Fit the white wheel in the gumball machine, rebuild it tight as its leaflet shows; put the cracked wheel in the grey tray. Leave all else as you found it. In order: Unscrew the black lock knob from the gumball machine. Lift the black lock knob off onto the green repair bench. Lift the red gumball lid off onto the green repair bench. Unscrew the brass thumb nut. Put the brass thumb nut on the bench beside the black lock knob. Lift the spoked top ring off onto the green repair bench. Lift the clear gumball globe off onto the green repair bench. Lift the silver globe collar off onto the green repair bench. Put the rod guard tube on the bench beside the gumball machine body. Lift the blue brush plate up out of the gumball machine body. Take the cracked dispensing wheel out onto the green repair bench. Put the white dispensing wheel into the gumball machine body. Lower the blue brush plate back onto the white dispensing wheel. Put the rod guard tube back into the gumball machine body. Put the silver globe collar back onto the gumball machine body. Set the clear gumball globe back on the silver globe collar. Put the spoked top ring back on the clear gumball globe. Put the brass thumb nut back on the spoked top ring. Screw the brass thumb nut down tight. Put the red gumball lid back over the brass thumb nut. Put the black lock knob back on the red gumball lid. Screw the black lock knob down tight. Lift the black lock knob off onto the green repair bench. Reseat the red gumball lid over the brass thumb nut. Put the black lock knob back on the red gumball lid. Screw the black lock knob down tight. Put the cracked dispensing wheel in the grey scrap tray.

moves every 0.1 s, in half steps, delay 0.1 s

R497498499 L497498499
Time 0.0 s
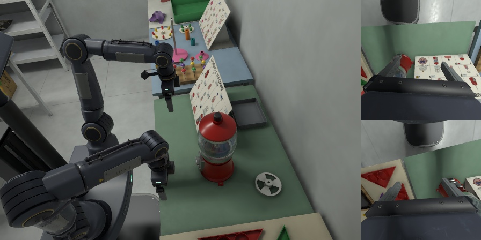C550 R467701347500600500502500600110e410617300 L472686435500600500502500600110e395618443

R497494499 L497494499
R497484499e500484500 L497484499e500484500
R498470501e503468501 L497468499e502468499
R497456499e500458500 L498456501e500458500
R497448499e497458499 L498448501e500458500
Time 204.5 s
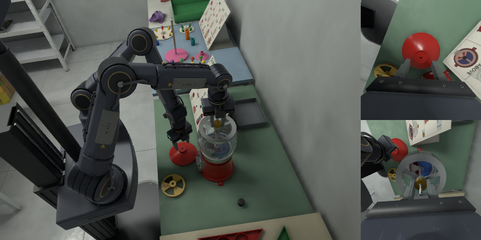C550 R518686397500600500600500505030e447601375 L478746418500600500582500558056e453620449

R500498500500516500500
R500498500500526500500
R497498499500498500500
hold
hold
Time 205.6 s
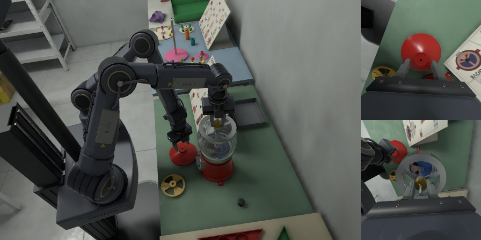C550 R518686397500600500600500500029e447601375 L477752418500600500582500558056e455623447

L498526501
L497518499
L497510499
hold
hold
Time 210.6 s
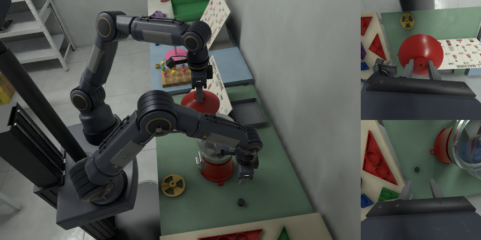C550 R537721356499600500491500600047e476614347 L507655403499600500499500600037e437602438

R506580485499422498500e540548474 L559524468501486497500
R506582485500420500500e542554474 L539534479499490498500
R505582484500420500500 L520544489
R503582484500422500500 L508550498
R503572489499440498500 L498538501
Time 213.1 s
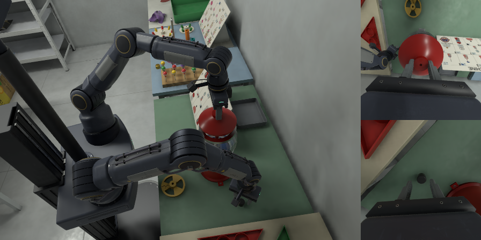C550 R540755350500600500414500550047e491636338 L518672398500600500491500600037e447610433

hold
hold
hold
R497514503 L497508503
R497530503 L497516503
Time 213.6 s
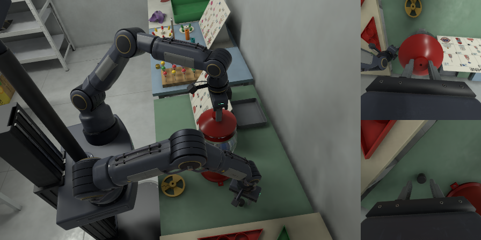C550 R540755350500600500414500550047e491637338 L518673398500600499491501600037e447610433

R497538503 L497520503
R499532503 L497518503
R499526503 L497516503
R498516501 L497512503
R498508501 L497506503
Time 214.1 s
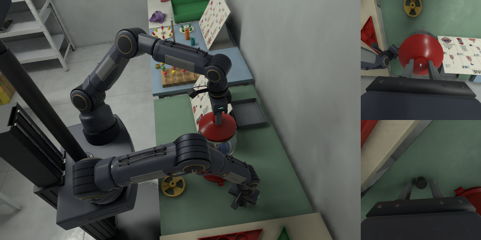C550 R540764351500600500414500550047e493643339 L518678398500600500491500600037e447611433

hold
hold
R496498501499502498460
R496498501499502498460
R498496501500500500460
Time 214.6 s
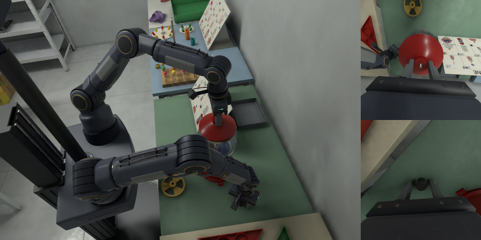C550 R540765350500600500414500551047e493644339 L518679398500600500491500600037e447611434

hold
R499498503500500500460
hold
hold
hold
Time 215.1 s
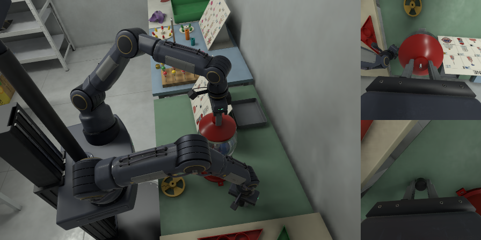C550 R540765351500600500414500551029e493644339 L518679398500600500491500600037e447611434

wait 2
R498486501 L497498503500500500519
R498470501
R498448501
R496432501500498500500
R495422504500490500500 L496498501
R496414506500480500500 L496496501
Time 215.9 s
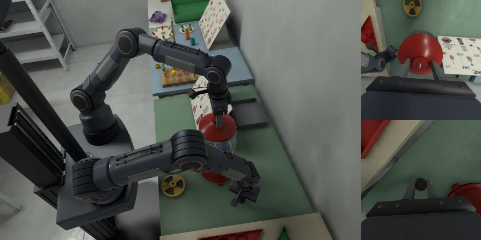C550 R540754351500600500413500550029e489633337 L518679398500600500491500600056e447611434

R496412512500466500500 L496480501
R492414515500456500500 L496462501
R490414516498448501500 L493446498
R489412518498444501500 L488440496500500500492
R489414518500446500500 L473454490e486488502
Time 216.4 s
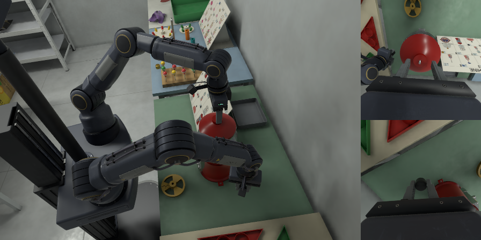C550 R538730354500600500401500514029e481619333 L517670398500600500491500600056e446609433

R491414518500446500500 L455474483500502500500e478478509
R489414518500444500500 L432496474e465466514
R489412518500444500500 L417510464500504500500
R490412516500446500500 L408526463500508500500
R490416516500446500500 L410536464500510500500
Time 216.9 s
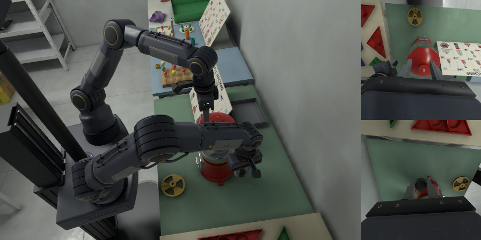C550 R536707358501600500407501463029e473609329 L501668391500600500494500600048e435600436

R491414518500444500500 L417550464500514500500
R489416518498444501500 L424562468500518500500
R489414523500442500500 L434576473499522503500
R486416528500442500500 L446584478498524501500
R483426533500440500500 L459592484500524500500
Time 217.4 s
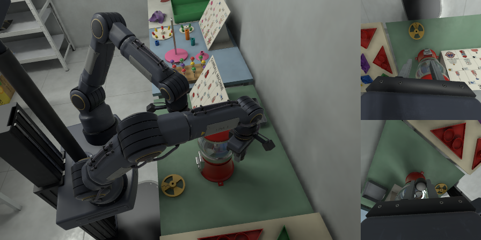C550 R534684363501600500439501421029e467604327 L482685382500600500510500600048e432598435

R480430542500438500500 L464598487500526500500
R476442548498438501500 L471598488500528500500
R471452554498438501500 L474598492500528500500
R469462561500438500500 L476598491500528500500
R466470568500438500500 L475598489497528499500
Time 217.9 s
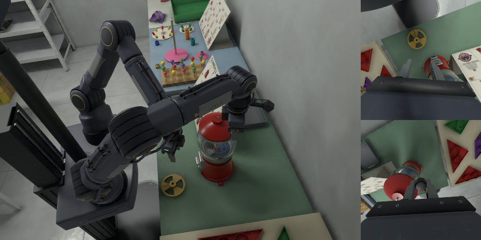C550 R528668376500600500493500400029e465602330 L473712378500600500535500594048e441605429

R463478573500440500500 L473600490497528499500e543546471
R465488573500446500500 L474596492500526500500e541550465
R468498563500454500500 L476598491500526500500e541554457
R474508549501464502500 L476596491499526498500e535554453
R482518533503476501500 L481584494499520498500
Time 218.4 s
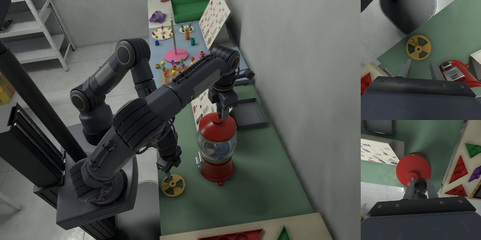C550 R520665392500600499539499408029e466603335 L468736376500600500555500583048e450616421

R490524520502488499500 L488564496500512500500
R493520511 L495540497
R495514504500498500500 L496524499
R498506501 L498510501499500498500
hold
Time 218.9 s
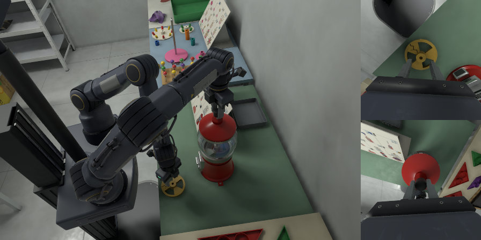C550 R518670397500600500550500414029e468604337 L465752375500600500564500577048e455625412

hold
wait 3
R496500501
R497504503
R499506503
R498508501
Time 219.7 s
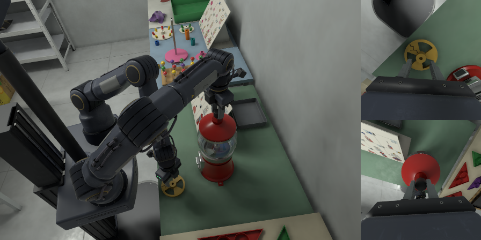C550 R518671398500600500550500413029e468605337 L465752375500600500564500577048e455625412

R497510499
R496510501
R496510501
R498510501
R498508501
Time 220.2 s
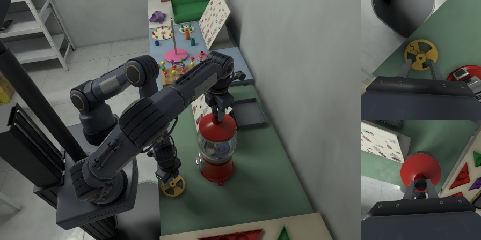C550 R518674397500600500550500413029e469605337 L465752375500600500564500577048e455625412

hold
hold
R496502501500544500500
R496502501500590500500
R496502501500608500500
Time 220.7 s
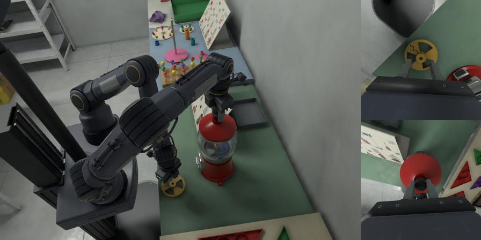C550 R518675397500600500530500405029e468604338 L465752375500600500564500577048e455625412

R496502501500610500500
R496502501500612500500
R496502501500608500500
R497502503500608500500
R497502503500610500500
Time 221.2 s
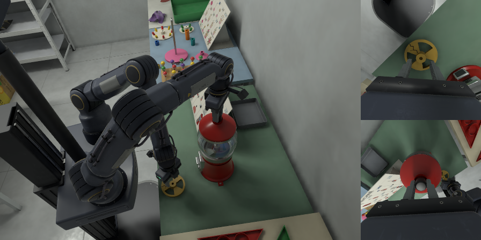C550 R518675397500600500435500424029e464601342 L465752375500600500564500577048e455625412

R497502503500610500500
R497502503500612500500e483492525
R499502503500610500500
R499502503500608500500
R499502503500608500500
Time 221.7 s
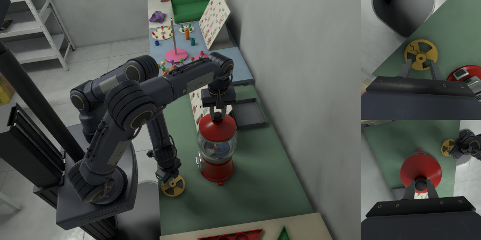C550 R518675397500600500401500516029e460599348 L465752375500600500564500577048e455625412

R499502503500610500500
R499502503500612500500
R499502503500612500500
R499502503500608500500
R499502503500610500500
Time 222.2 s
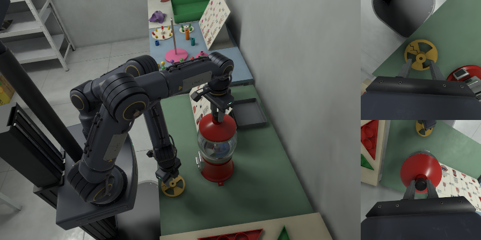C550 R518675397500600500452500588029e457598352 L465752375500600500564500577048e455625412

R499502503499612498500
R501502502499610498500
R501502502500610500500
R501502502499610498500
R500502500499610498500
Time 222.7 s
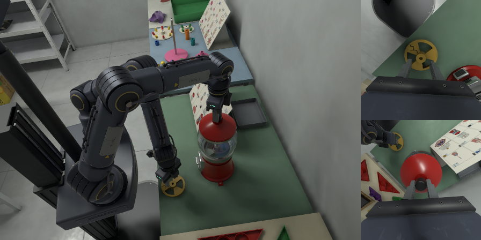C550 R518675397499600500558500582029e452597359 L465752375500600500564500577048e455625412

R500502500499610498500
R498502501499610498500e482504535
R498502501500612500500
R498502501500608500500
R498502501500608500500
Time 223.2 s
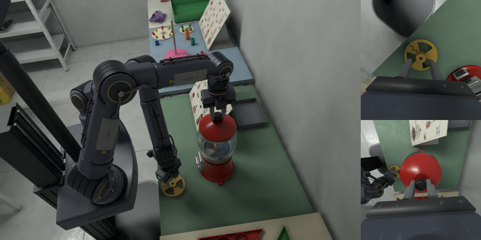C550 R518675397500600500600500494029e448598366 L465752375500600500564500577048e455625412

R498502501500610500500
R498502501500602500512
R498502501500564500500
R498502501500516500500
R498502501500458500500
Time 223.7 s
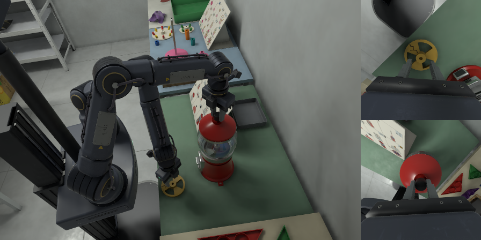C550 R518675397500600500567500426029e445599372 L465752375500600500564500577048e455625412

R498502501500412500500
R498500501500392500500
R496498499500388500500
R496498501500390500500
R498498501500390500500
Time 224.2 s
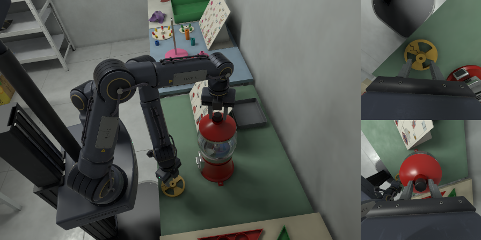C550 R518675397500600500600500501041e449597364 L465752375500600500564500577048e454625412

R498498501500390500500
R498498501500390500500
R496498501500388500500
R497498499500390500500
R497498499500390500500
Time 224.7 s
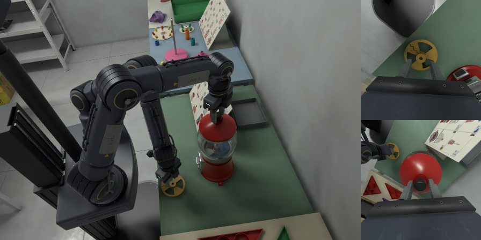C550 R518675398500600500549500587041e454597357 L465752375500600500564500577048e454625412

R496500501500390500500
R496498501500388500500
R498498501500390500500
R498498501500388500500
R498500501500390500500
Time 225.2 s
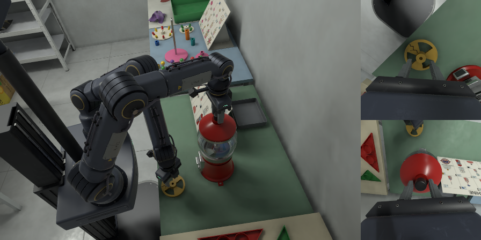C550 R518675397500600500459500591041e457598352 L465752375500600500564500577048e454625412

R496500501500390500500e513504487
R496498501500390500500
R496498501500388500500
R498500501500390500500
R498498501500386500500
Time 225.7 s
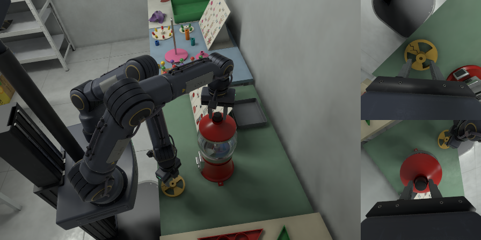C550 R518675397500600500400500499041e461600346 L465752375500600500564500577048e455625412

R498498501500390500500
R498498501499390498500
R498500501499388498500
R496500501500390500500
R496500501500386500500
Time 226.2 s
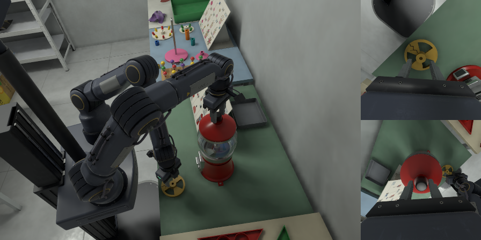C550 R518675397500600500450500414041e465602341 L465752375500600500564500577048e455625412

R498498501500388500500
R498498501500394500478
R498498501500436500500
hold
R496498501
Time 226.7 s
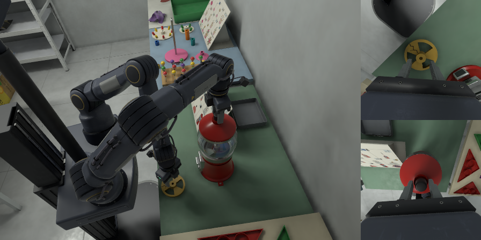C550 R518675397500600500528500404040e468604338 L465752375500600500564500577048e455625412

hold
hold
hold
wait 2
R496498501500544500500
R496498501500586500500
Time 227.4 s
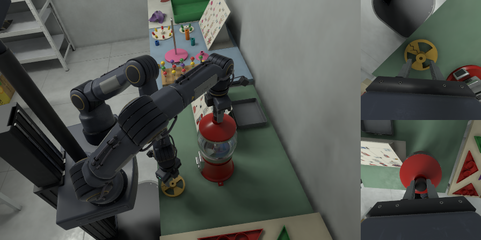C550 R518675397500600500516500401029e467604338 L465752375500600500564500577048e455625412

R496498501500604500500
R496498501500604500500
R496498501500604500500
R497498503500604500500
R497498503500604500500
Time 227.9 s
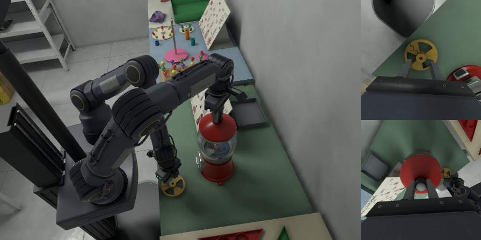C550 R518675397500600500427500432029e464601342 L465752375500600500564500577048e455625412

R497498503500604500500
R497498503500604500500
R497500503500604500500
R497500503500604500500
R499500504500604500500
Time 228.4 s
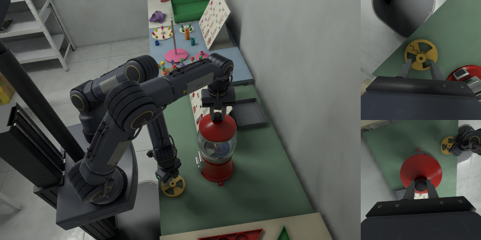C550 R518675397500600500403500522029e460599347 L465752375500600500564500577048e455625412

R499500504500602500500
R499500504500602500500
R499500504500602500500
R499500503500602500500e483496526
R501500502502604499500
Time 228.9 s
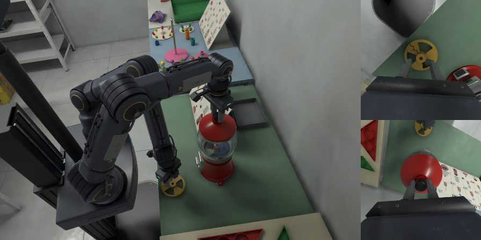C550 R518675397500600500462500593029e456598352 L465752375500600500564500577048e455625412

R501500502502606499500
R501500502500606500500
R501500502500604500500
R501500502499604498500
R501500502499604498500
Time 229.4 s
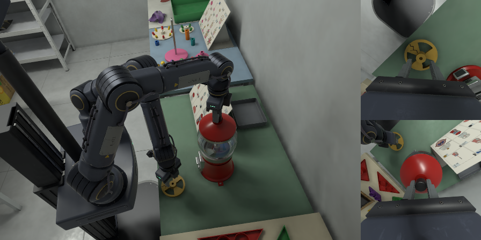C550 R518676397500600500556501583029e453597359 L465752375500600500564500577048e455625412

R500500500499606498500
R500500500499606498500
R500500500499602498500
R500500500499604498500
R500500500499606498500
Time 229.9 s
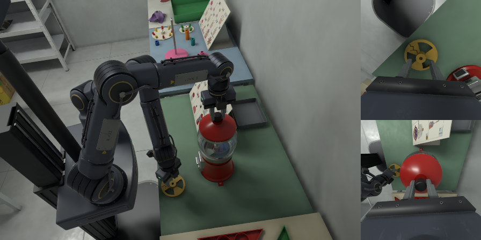C550 R518676398499600500600501499029e449597365 L465752375500600500564500577048e455625412

R498500501499604498500
R498500501499606498500
R498500501499596498511
R498500501499558498500
R498500501499512498500
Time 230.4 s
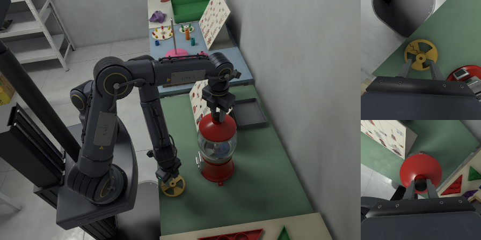C550 R518676397500600500566501425029e446599372 L465752375500600500564500577048e455625412

R498500501499456498500
R498500501499410498500
R497498499499392498500
R497498499500390500500
R496498499500388500500
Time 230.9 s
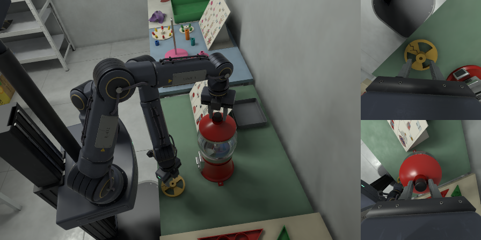C550 R518676397500600500599500490040e449597366 L465752375500600500564500577048e455625412

R498498501500388500500
R498498501500390500500
R498498501500390500500
R496498499500388500500
R496498499500390500500
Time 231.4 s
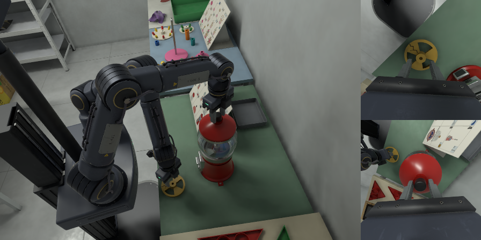C550 R518676397500600500559500581040e453597358 L465752375500600500564500577048e455625412

R498498501500388500500e513504483
R498500501500388500500
R496498501500388500500
R498498501499390498500
R498498501499386498500
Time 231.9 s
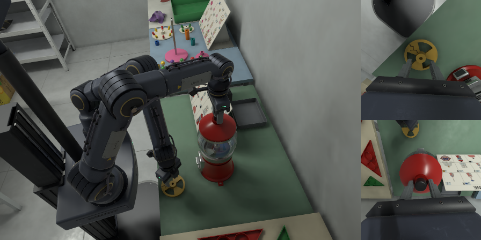C550 R518676397500600500469500595040e456598353 L465752375500600500564500577048e454625412

R498500501500390500500
R498500501500392500500
R498498501500388500500
R496498501500386500500
R496498501500388500500
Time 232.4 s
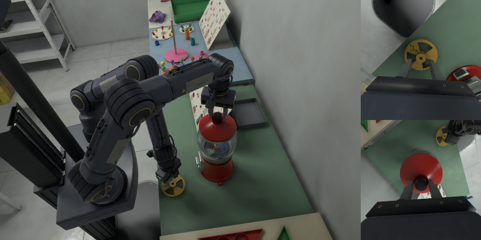C550 R518676397500600500402500521040e460599347 L465752375500600500564500577048e454625412

R496498501499390498500
R498500501499390498500
R498500501500390500500
R498498501500390500500
R498498501500388500500
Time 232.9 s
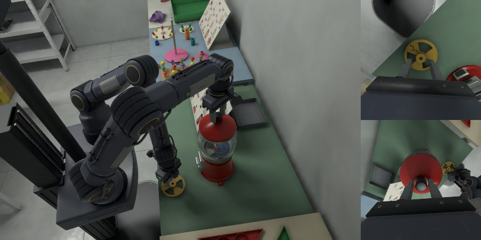C550 R518676397500600500433500426040e464601342 L465752375500600500564500577048e454625412

R496500499500390500500
R496500501500388500500
R498498501499396498479
R498498501499436498500
hold
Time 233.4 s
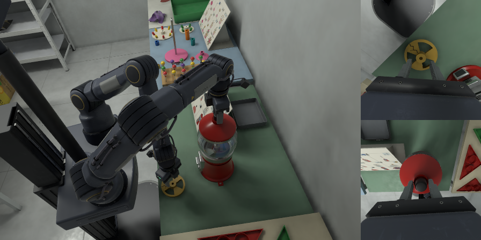C550 R518676397500600500527500404040e468605338 L465752375500600500564500577048e454625412

hold
hold
hold
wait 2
R496498501500546500500
R496498501500594500500
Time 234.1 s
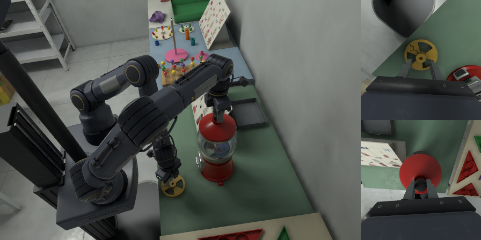C550 R518676397500600500524500403028e468604338 L465752375500600500564500577048e454625412

R496498501500612500500
R496498501500610500500
R497498503500612500500
R497498503500612500500
R497498503502612499500
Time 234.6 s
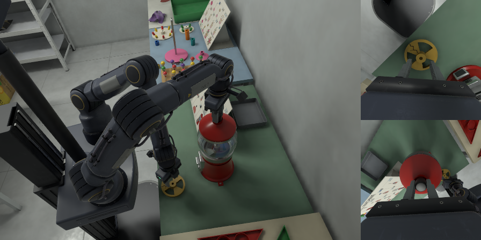C550 R518676397500600500429500430028e464601343 L465752375500600500564500577048e455625412

R499498503502612499500
R499498503500610500500
R499498503500610500500
R499498503500612500500e483490525
R499498503499612498500
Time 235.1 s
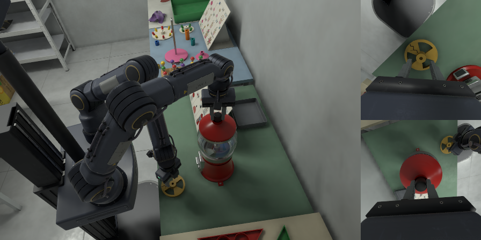C550 R518676397500600500403500526028e460599348 L465752375500600500564500577048e455625412

R499498503499610498500
R499498503500612500500
R499498503499614498500
R499498503499612498500
R499498503500610500500
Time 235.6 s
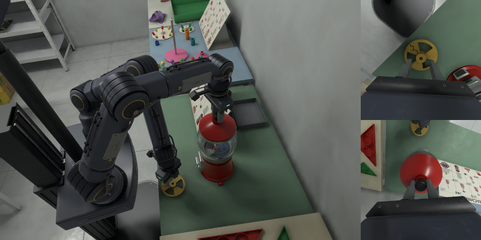C550 R518676397500600500474500597028e456597354 L465752375500600500564500577048e455625412

R499498503500612500500
R499498503499612498500
R499498503499612498500
R498498501500610500500
R498498501500610500500
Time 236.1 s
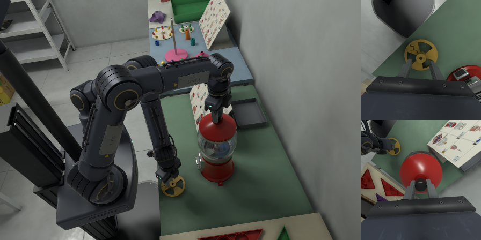C550 R518676397500600500571500571028e452597360 L465752375500600500564500577048e455625412

R498498501500610500500
R498498501500610500500
R498498501500610500500
R498498501500610500500
R498498501500610500500e486512540
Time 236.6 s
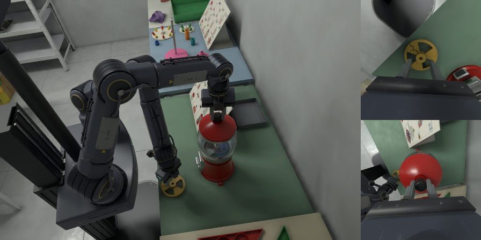C550 R518676397500600500597500475028e448597367 L465752375500600500564500577048e455625412

R498498501500604500512
R498498501500566500500
R498498501500516500500
R498498501500456500500
R498498501500410500500
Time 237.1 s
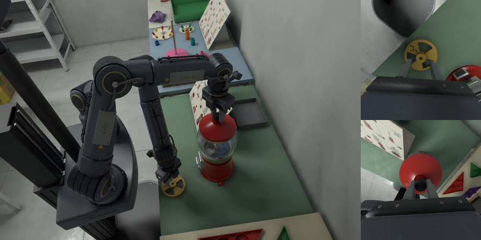C550 R518676397500600500571500429037e446598371 L465752375500600500564500577048e455625412

R497500499498392501500
R497500499498388501500
R496498501500390500500
R496498501500390500500
R497498499500388500500
